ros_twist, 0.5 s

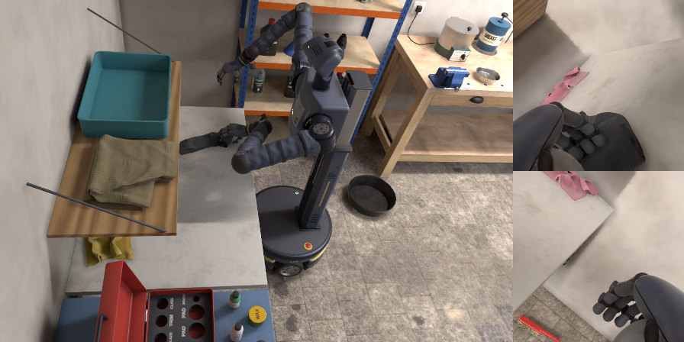R 395 -441 895, 9 1 -100, 99 10 9, 55, tips 15 12 124, 21 82 125, 4 82 125, -13 82 122, -27 84 109. L 401 -78 826, 32 -12 -94, -87 36 -34, 46, tips 15 -17 124, 21 -77 125, 4 -78 125, -13 -78 122, -27 -80 110. Base. Camera 598 1382 2204, -17 -66 -73, -99 10 13

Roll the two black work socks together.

right_twist: {linear: {x: 0.000, y: 0.000, z: 0.000}, angular: {x: 0.00, y: 0.00, z: 0.00}}
right_gripper: {position: 0.055}
right_thumb: {thumb_x: 0.000, thumb_y: 0.000, thumb_z: 0.000}
right_index: {index_x: 0.000, index_y: 0.000, index_z: 0.000}
right_middle: {middle_x: 0.000, middle_y: 0.000, middle_z: 0.000}
right_ring: {ring_x: 0.000, ring_y: 0.000, ring_z: 0.000}
right_little: {little_x: 0.000, little_y: 0.000, little_z: 0.000}
left_twist: {linear: {x: 0.005, y: -0.003, z: -0.005}, angular: {x: 0.00, y: 0.00, z: 0.00}}
left_gripper: {position: 0.027}
left_thumb: {thumb_x: 0.001, thumb_y: -0.027, thumb_z: 0.000}
left_index: {index_x: 0.000, index_y: 0.024, index_z: 0.000}
left_middle: {middle_x: 0.000, middle_y: 0.024, middle_z: 0.000}
left_ring: {ring_x: 0.000, ring_y: 0.026, ring_z: 0.000}
left_little: {little_x: 0.000, little_y: 0.020, little_z: 0.000}
cmd_vel: {linear: {x: 0.000, y: 0.000}, angular: {z: 0.000}}
